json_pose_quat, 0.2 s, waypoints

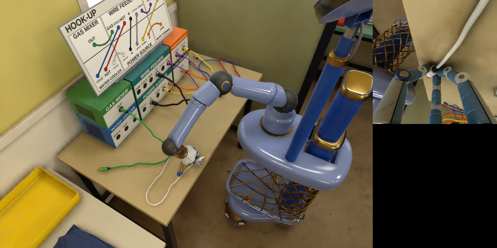R 324 333 817, -21 -47 -86, 92 -39 0, 11, tips 0 -18 149, 7 9 147, -6 8 147. Base. Camera -32 928 1911, 36 -53 -76, -85 -52 -4
{"arm": {"position": [0.324, 0.333, 0.817], "rotation": [0.144, 0.805, 0.531, -0.223], "gripper": 0.011, "thumb": [0.000, -0.018, 0.149], "index": [0.007, 0.009, 0.147], "middle": [-0.006, 0.008, 0.147]}, "base": [0.000, 0.000, 0.000]}

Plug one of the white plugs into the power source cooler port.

{"arm": {"position": [0.324, 0.331, 0.835], "rotation": [0.145, 0.805, 0.531, -0.222], "gripper": 0.012, "thumb": [0.000, 0.011, 0.132], "index": [-0.018, -0.010, 0.124], "middle": [0.020, -0.012, 0.124]}}
